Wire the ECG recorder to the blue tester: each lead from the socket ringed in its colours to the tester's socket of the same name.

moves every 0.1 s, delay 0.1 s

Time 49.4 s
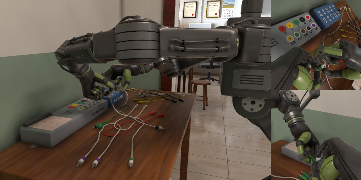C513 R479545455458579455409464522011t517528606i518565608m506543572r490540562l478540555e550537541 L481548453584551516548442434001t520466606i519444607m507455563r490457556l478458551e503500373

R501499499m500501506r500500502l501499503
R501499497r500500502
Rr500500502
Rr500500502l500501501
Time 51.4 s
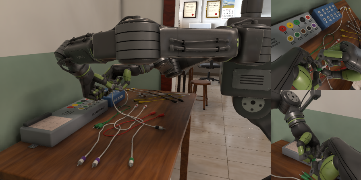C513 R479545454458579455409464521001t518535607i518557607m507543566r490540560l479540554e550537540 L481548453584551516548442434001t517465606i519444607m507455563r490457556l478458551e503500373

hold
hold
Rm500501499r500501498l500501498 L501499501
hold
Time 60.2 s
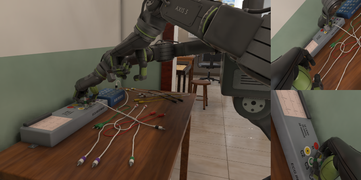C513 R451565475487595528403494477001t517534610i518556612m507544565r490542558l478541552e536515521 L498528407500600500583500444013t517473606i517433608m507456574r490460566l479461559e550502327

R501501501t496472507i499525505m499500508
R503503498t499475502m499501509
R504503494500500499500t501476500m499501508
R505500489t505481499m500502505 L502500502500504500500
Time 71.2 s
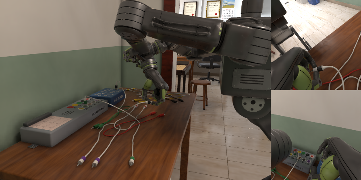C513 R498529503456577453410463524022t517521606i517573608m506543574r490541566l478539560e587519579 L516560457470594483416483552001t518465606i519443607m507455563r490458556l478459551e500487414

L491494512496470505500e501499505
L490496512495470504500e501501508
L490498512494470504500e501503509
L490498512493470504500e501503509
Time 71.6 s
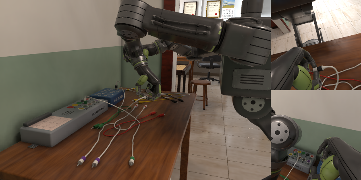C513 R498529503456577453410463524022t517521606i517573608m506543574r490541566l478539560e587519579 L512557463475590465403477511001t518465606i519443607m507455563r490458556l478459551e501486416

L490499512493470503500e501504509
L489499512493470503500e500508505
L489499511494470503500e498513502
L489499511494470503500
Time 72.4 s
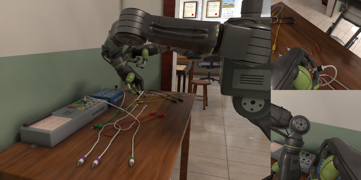C513 R498529503456577453410463524022t517521606i517573608m506543574r490541566l478539560e587519579 L504556473514579440432463436001t518465606i519443607m507455563r490458556l478459551e500492419

L489497508495473499500e499506497
L490495507496474497500e498510494
L491495507497475496500e498510492
L491495506497476495500e498511492
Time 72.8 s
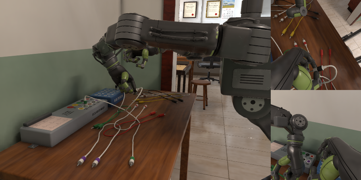C513 R498529503456577453410463524022t517521606i517573608m506543574r490541566l478539560e587519579 L500555477539573444462458418001t518465606i519443607m507455563r490458556l478459551e500495418

L491495506497476495500e498510491
L491495506496476495500e499508490
L491494506497476495500e498503491
L492495505497475495500
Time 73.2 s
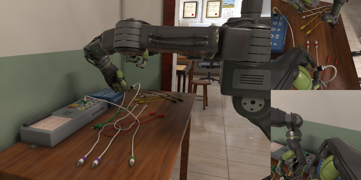C513 R498529503456577453410463524022t517521606i517573608m506543574r490541566l478539560e587519579 L497553481562567459490455411001t518465606i519443607m507455563r490458556l478459551e499499414

R500500497 L492494505497475495500
R499503494 L492495505497476495500
R498507488 L493495505497476495500
R496512482500501501500 L493494505497475495500e499493485
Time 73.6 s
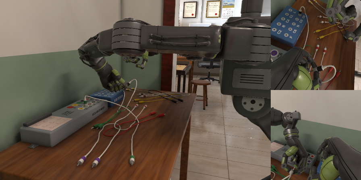C513 R497530502456577453410463523022t517521606i517573608m506543574r490541566l478539560e587520579 L494551485578560482519450415001t518465606i519443607m507455563r490458556l478459551e498499408

R494515477 L493494505497477496500
R494515476501500501500e480515486 L494495504497480496500
R495513480e484511488 L496496503498484497500e500501489
R496509486500500501500e490509491 L498497502499489498500e501505491
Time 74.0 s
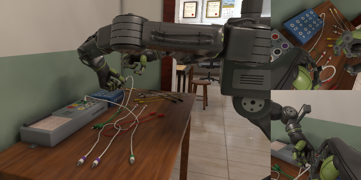C513 R495536494455576453410462524022t517521606i517573608m506543574r490541566l478539560e579526574 L491548488584554507542444428001t518465606i519443607m507455563r490458556l478459551e498496402

R499505492 L499498501500493499500
R500501497
hold
hold
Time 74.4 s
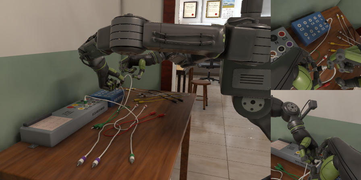C513 R494539490455576453411462524022t517521606i517573608m506543574r490541566l478539560e576529571 L490548489584552517549443434001t518465606i519443607m507455563r490458556l478459551e498497399

hold
R501499499
hold
L502499500
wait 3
R498501501500500499500t500505500i500495500
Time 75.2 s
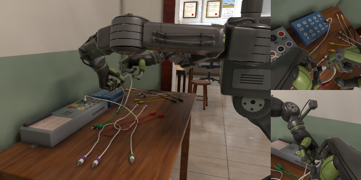C513 R494539490455576453411462524022t517521606i517573608m506543574r490541566l478539560e576529571 L490548490584552516549443434001t518465606i519443607m507455563r490458556l478459551e498497399

R495504502501499498500
R491508504501499498500i501495500
R489510504501499498500t500502500i500496500
R490510501501499498500
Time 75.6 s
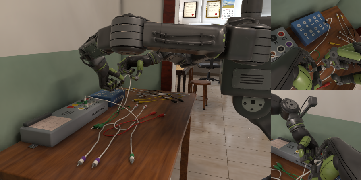C513 R491541491457577454410463523015t517525606i517568608m506543574r490541566l478539560e576529571 L490548490584552516549443434001t518465606i519443607m507455563r490458556l478459551e498497399

R493509498t500502500
R496507496t500500499i501497499l500500499
R498504495t500504498i501494497m500501499r500500498l500500498
R499501496t500501500i500500499m500501501r500499500l501500500
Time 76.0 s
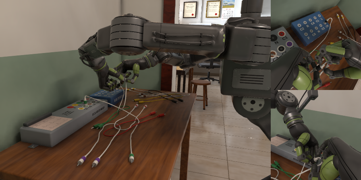C513 R488545491459579454409465521012t517527606i517565608m506543573r490541566l478539560e575530570 L490548489584552517549443434001t518465605i519443607m507455563r490458556l478459551e498497399

Rt500501501m500500502
Rm500500503r500500501
Rm500500503
Ri500501501 Lt501493498i502508495r500499500
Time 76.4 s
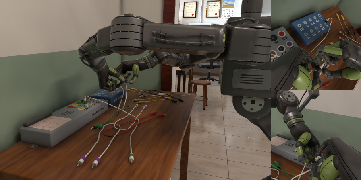C513 R487545491459579454409465522011t517528607i518565607m506543573r490540566l479539560e574530569 L490548489584552517549443434001t517465605i519443607m507455563r490458556l478459551e498497398

Rt500505500i500496501
Rm500500501
Ri500495500
Ri501494500
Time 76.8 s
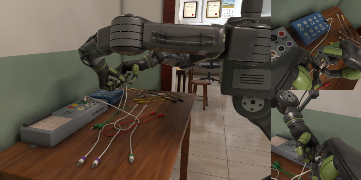C513 R487545491459579454409465522006t517531607i518563608m506543574r490540566l479539560e574530569 L490548489584552517549443434001t517465606i519443607m507455563r490457556l478459551e498497398

Rt500501500i501494500
Rt500502499i500499499
Rt500503500i500501499
Rt500503500
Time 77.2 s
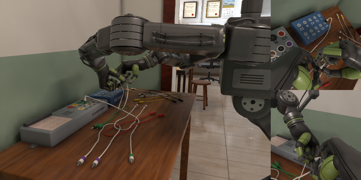C513 R487545491459579454409465522002t517534607i518559609m506543573r490540566l479539560e574530569 L490548489584552516548443434001t517465606i519443607m507455563r490457556l478459551e498497398

Rt501501499i501496499
R501500499t501508494i502488494m500501498r500500497l500500498
Rt502515490i503482489m500500497l500500497
Rt502519489i504481488m500500497r500500497
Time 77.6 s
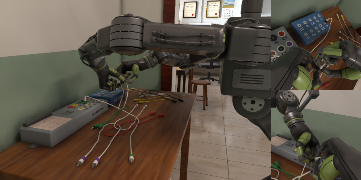C513 R487545491459579454409465522001t518535606i518559608m506543573r490540566l479539559e574530569 L490548489584552517549443434001t517465606i519443607m507455563r490457556l478459551e498497398

Rm500500497r500500497l501500497
Rt503519489m500500497r500500497
Rt503519488i504481488m500500497r500500497l501501498 Lt503493496
Rm500500497r500500497l500500498
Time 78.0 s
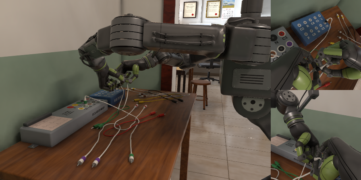C513 R487545491459579454409465521000t517535606i518557608m506543568r490540562l479539556e574530569 L490548489584552517549443434001t517465606i519443607m507455563r490457556l478459551e498497398

hold
Rt503520487m500501498r500501497l500500498
hold
hold
